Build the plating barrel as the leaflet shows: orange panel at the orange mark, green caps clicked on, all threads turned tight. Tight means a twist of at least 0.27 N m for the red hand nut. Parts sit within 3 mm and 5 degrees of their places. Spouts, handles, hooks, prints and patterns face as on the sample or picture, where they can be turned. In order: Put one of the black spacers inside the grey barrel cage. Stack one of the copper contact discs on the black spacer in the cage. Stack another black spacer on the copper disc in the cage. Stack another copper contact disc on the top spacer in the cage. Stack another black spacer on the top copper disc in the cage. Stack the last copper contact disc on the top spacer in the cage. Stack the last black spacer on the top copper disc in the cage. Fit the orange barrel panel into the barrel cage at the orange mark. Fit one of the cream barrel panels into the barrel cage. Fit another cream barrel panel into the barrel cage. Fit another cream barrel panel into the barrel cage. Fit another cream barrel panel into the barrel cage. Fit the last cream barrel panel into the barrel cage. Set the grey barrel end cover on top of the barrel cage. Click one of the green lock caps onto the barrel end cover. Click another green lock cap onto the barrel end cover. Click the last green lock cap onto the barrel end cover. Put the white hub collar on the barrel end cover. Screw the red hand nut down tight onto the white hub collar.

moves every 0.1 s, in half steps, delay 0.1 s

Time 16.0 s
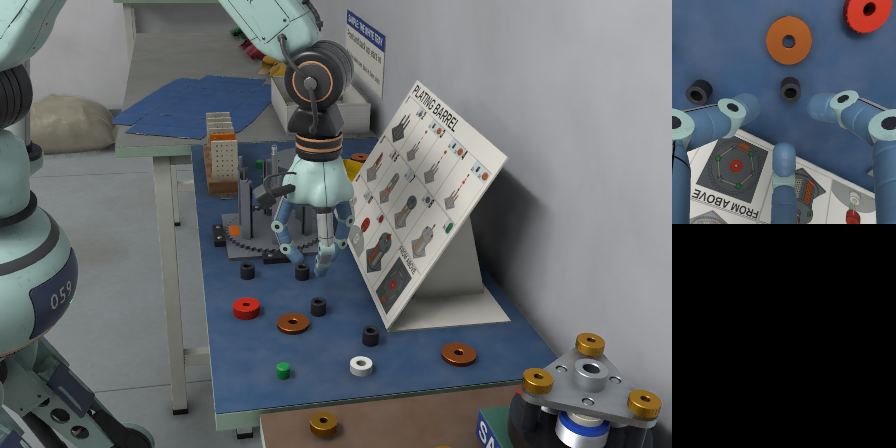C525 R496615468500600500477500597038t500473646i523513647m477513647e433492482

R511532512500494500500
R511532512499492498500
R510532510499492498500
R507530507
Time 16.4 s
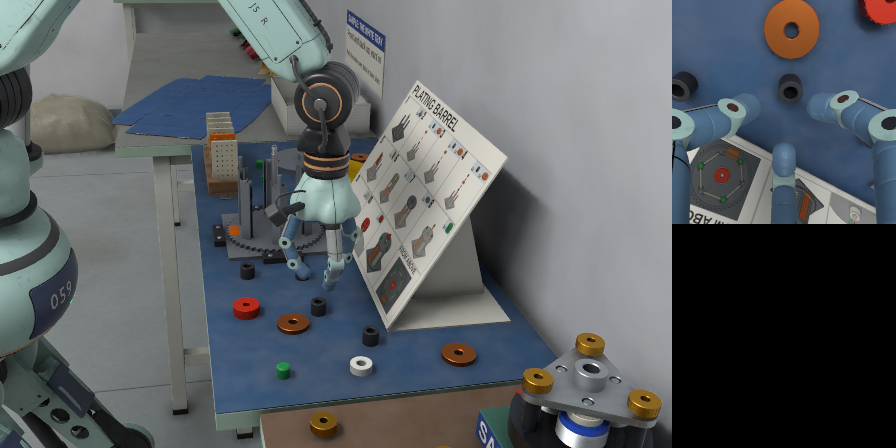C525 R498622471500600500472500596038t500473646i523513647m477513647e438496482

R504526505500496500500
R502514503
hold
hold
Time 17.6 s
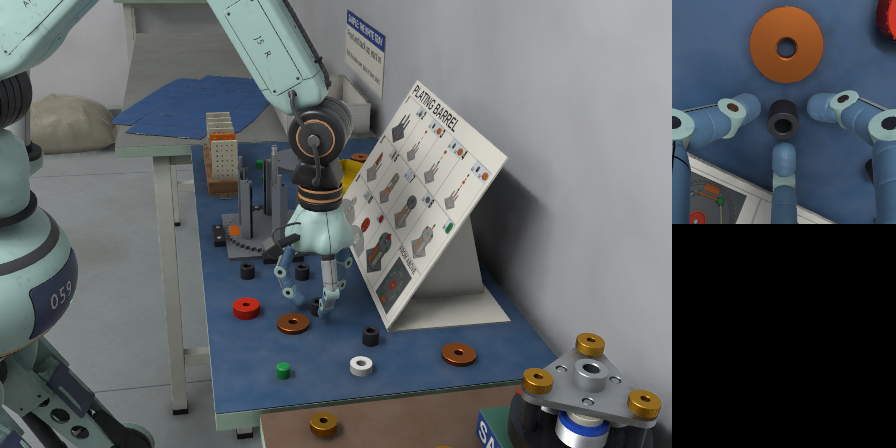C525 R496633471500600500469500595038t500473646i523513647m477513647e444502481

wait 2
Rt500505500i495497500m505497500
hold
Rt500505500
Rt500505500i495497500m505497500
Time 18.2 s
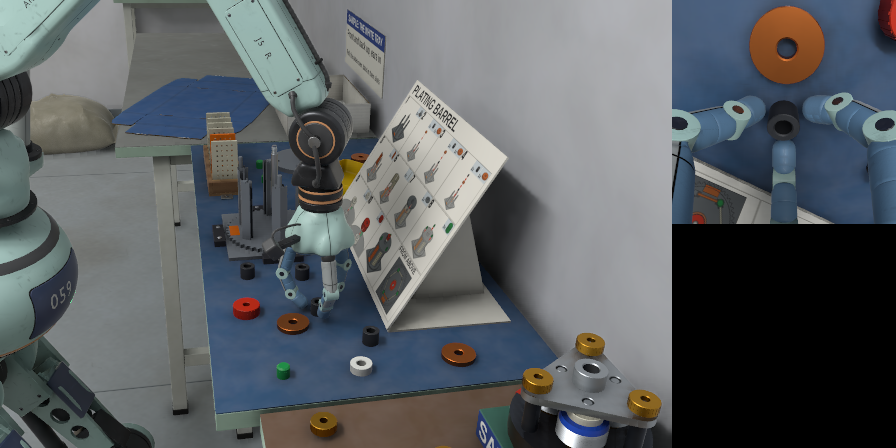C525 R496633471500600500469500595029t500477646i519511647m481511647e444502481

Rt500505500i495497500m505497500
Rt500505500i495497500m505497500
Rt500505500i495497500m505497500
Rt500501499i497498498m503498498
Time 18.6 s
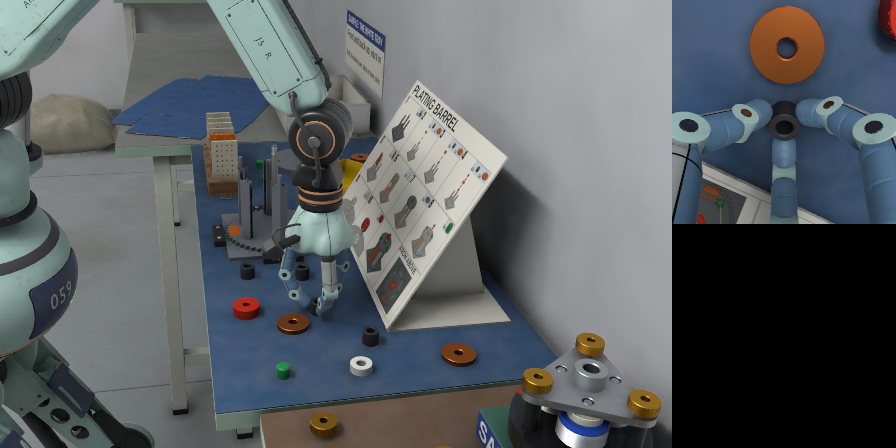C525 R496633471500600500469500595019t500483647i515509647m485509647e444502481

Rt500505497i492495495m508495495
Rt500509495i487493492m513493492
R500494500t500511495i486492492m514493492
R500480500m513494493
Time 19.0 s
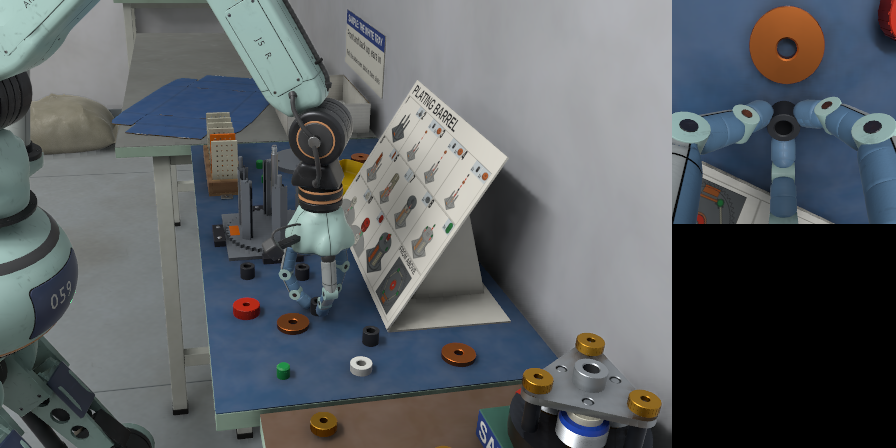C525 R496633471500600500469500595017t500483646i514508646m486507646e444502481

R496458508500506500500
R491434521500512500500
R488420541500518500500
R482420557501522502500
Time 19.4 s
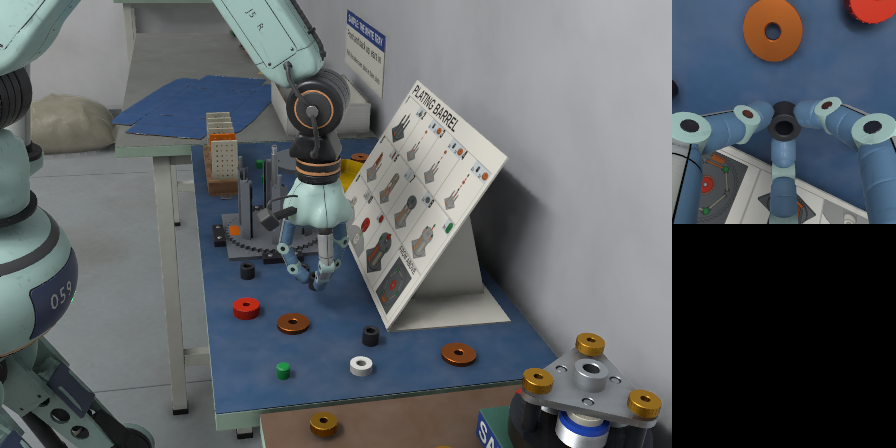C525 R495622474500600499475501597016t500484646i514508646m486507646e439496483

R479422570503524500500
R476428579503524500500
R474436583501524502500
R473440586501524502500
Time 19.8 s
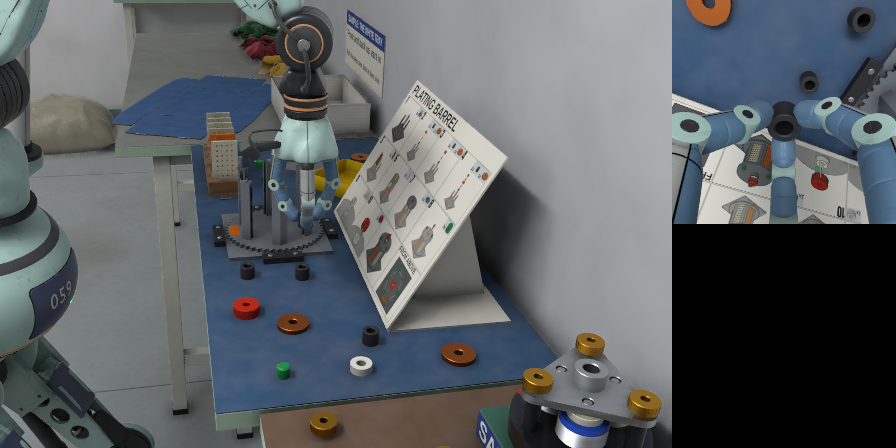C525 R490606490500600500493500600016t500484646i514508646m486507646e426487490

R473444589501522502500
R471448593501524502500
R470452596501524502500
R470456596503524500500
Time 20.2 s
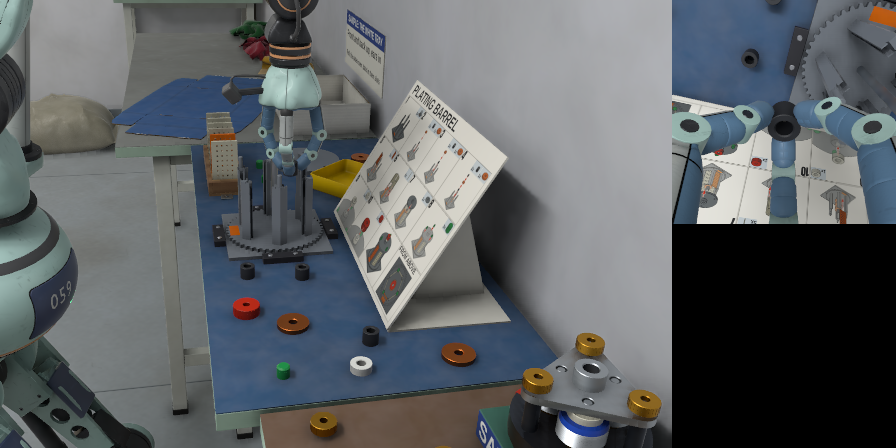C525 R484594509500600499511501599016t500484646i514508646m486507646e415481495

R472466594503522500500
R473478589501520502500
R480492574501518502500
R488508545503512500500
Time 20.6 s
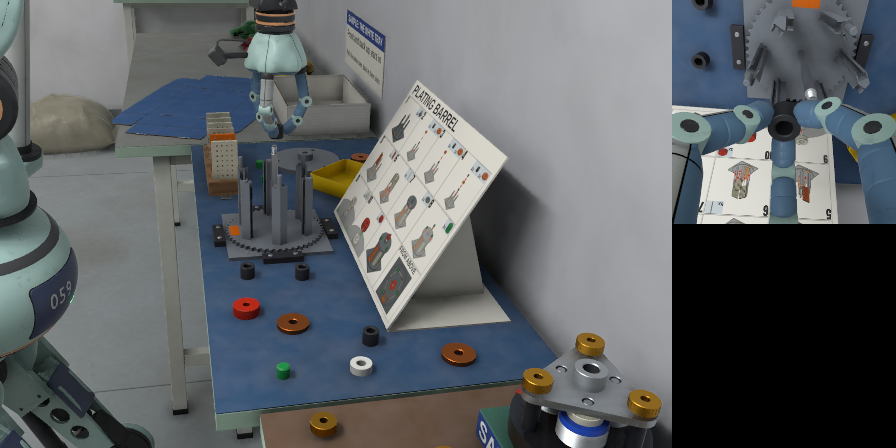C525 R478587529500600499527501596016t500484646i514508646m486507646e410479498

R495512521503506500500
R497508507
hold
R500500500
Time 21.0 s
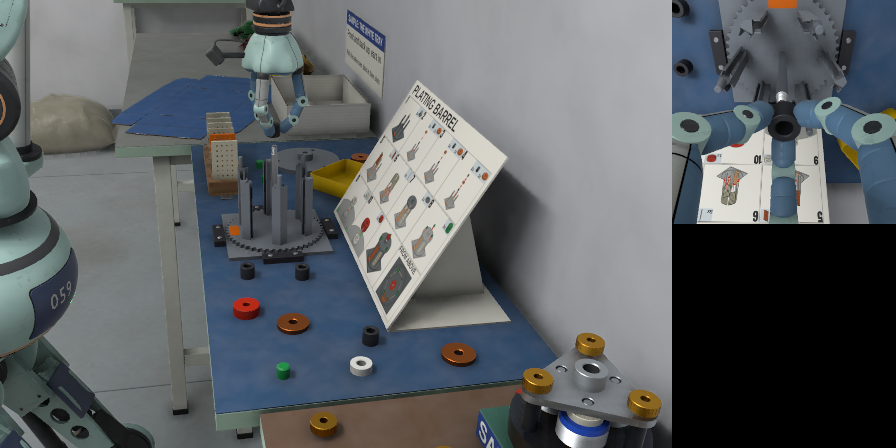C525 R476589534500600500532500595016t500484646i514508646m486507646e411480500

hold
R502504499
R503512498
R503520498
R502522499
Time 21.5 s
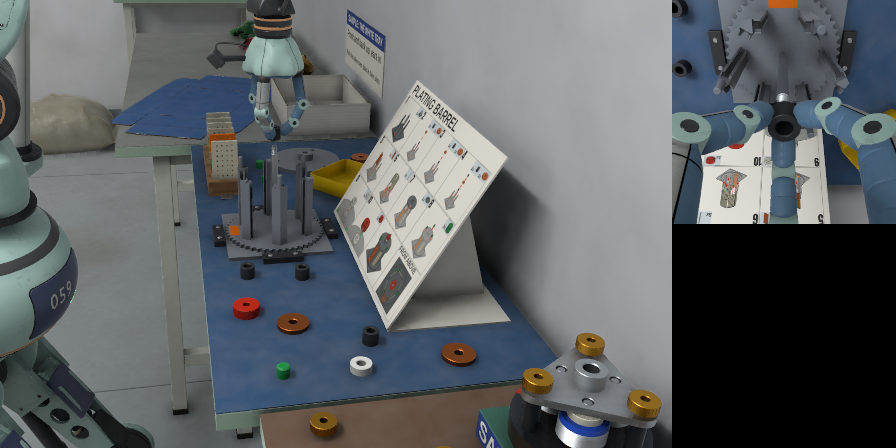C525 R477591533500600500531500595016t500484646i514508646m486507646e412480501

R500524497
R499526498
R500530500m513495494
R501538502
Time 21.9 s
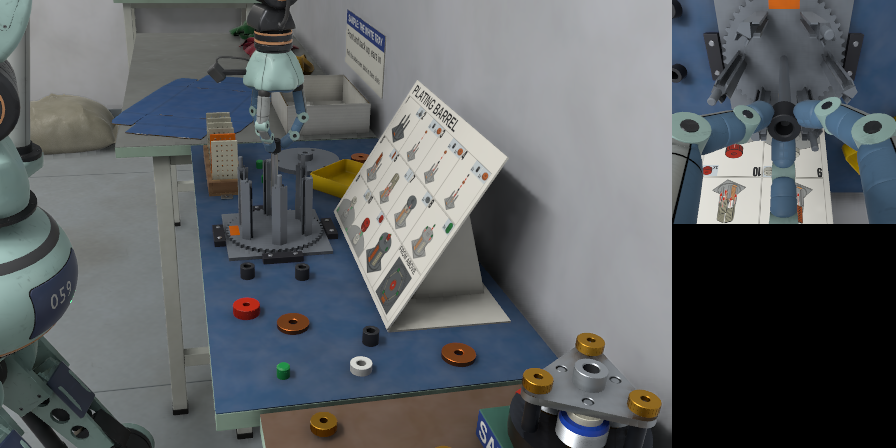C525 R477596533500600500531500595016t500484646i514508646m486508646e414481501

R500550500
R500560500
R502564499
R502562499
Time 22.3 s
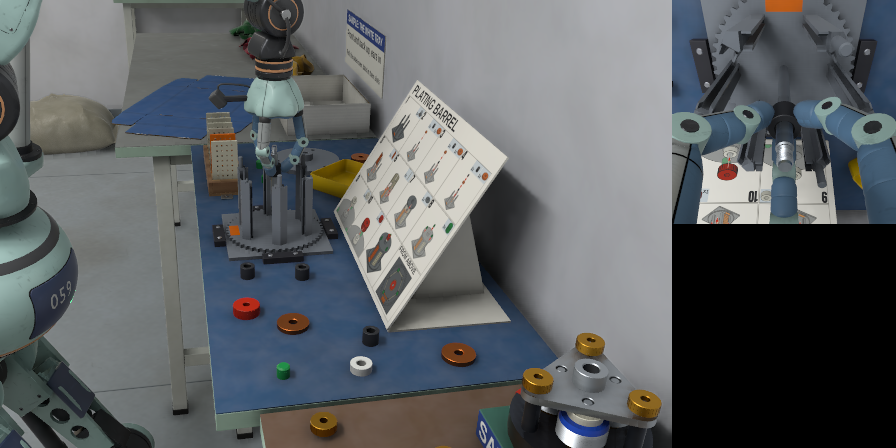C525 R477608533500600500531500595016t500484646i514508646m486508646e420484504

R500550500
R500534500
R500518500
R500508500
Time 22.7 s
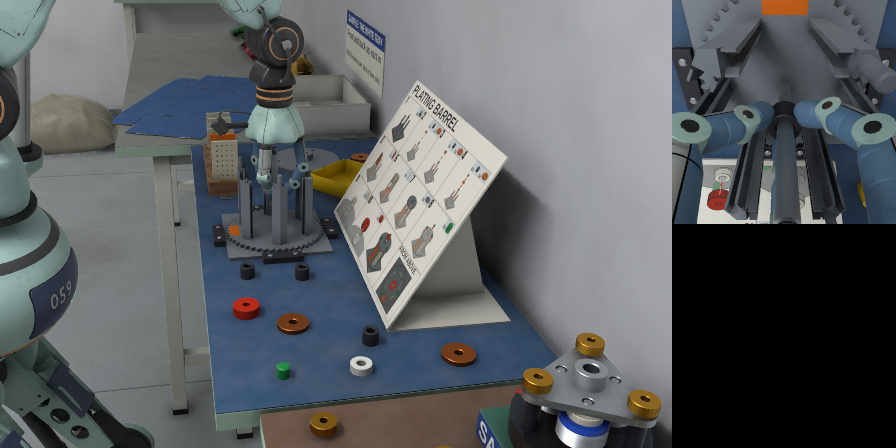C525 R477617533500600500531500595016t500484646i514508646m487508646e427488507

hold
hold
R500498500t500507497i490494495m509496496
R500496500t500502499i496498499m503499499
Rt500499500i501500500m499501500
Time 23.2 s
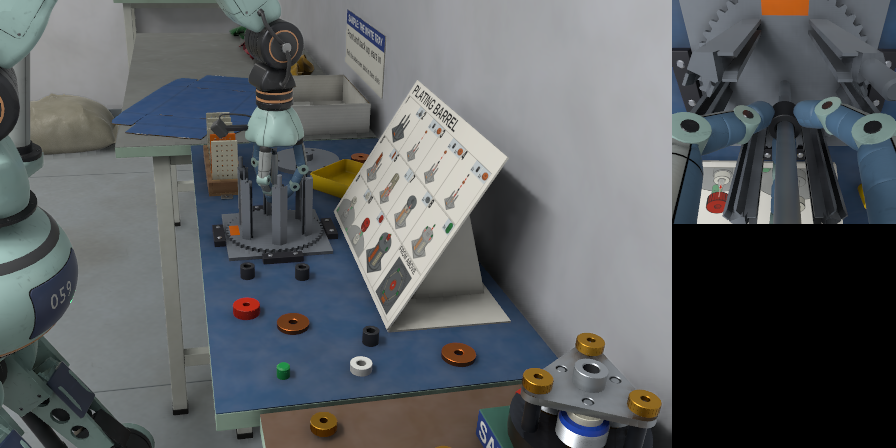C525 R477618533500600500531500595016t500484646i514508646m486508646e427489507

Rt500497500i503501500m497502500
R500492500t500495500i504502500m496502500
R500478500t500490500i508505499m492505500
R500456500t500493500i506504500m493504500
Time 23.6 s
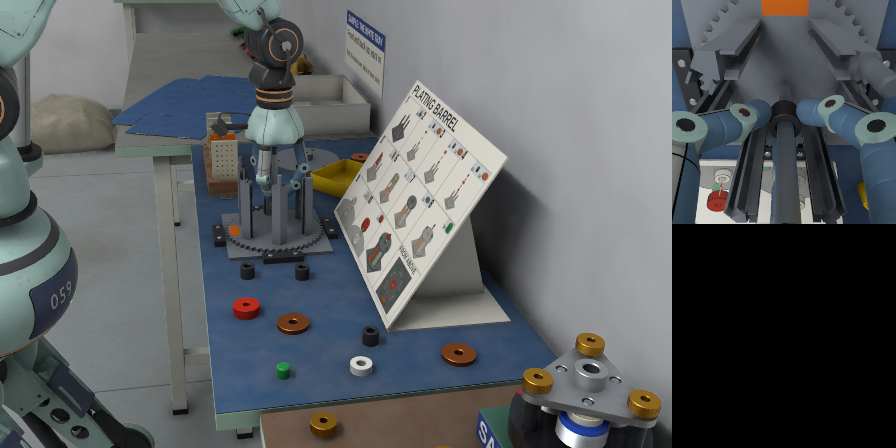C525 R477617533500600500531500595023t500481646i517509647m484510646e426488507

R498438501
R500420500
R500410500
R500416500
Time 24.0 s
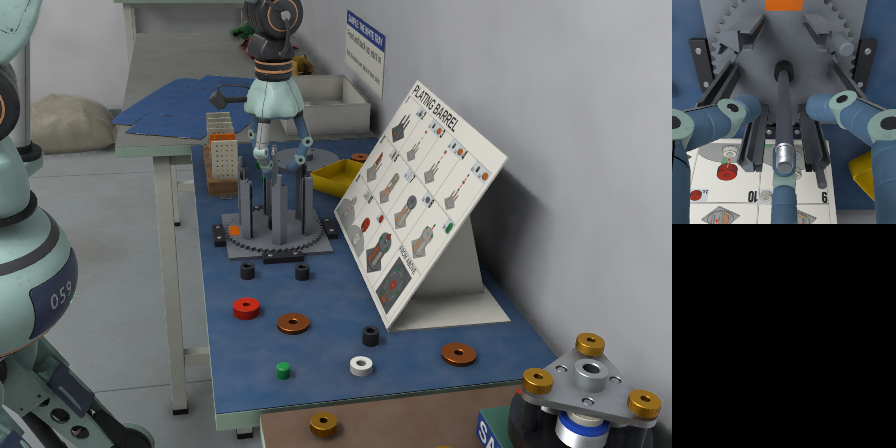C525 R477601533500600501531499595037t500474646i523513647m477514646e416482502

R500428500
R500450500
R500470500
R500486500
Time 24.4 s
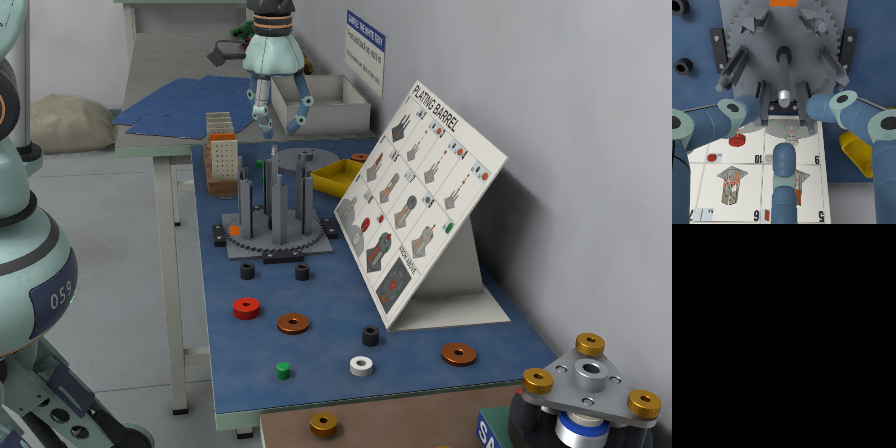C525 R477587533500600501531499595037t500474646i523513647m477514646e410479500

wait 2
Rt500499501
Rt500492503i507504502m493504502
Rt500474506i523513505m478513505
Rt500456503i538522503m462522503
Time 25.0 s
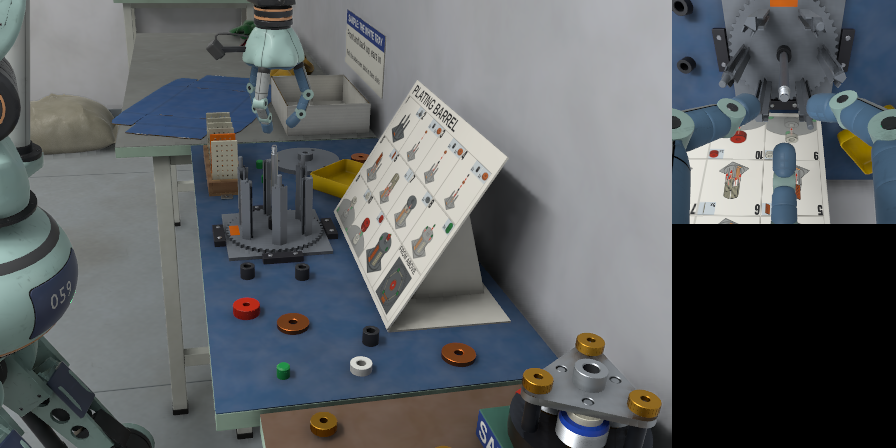C525 R477586533500600500531500595040t500472647i524514647m476514647e410479500

Rt500456498i540524498m460523498
Ri529517495m471516495
Rt500484495
Rm494503498
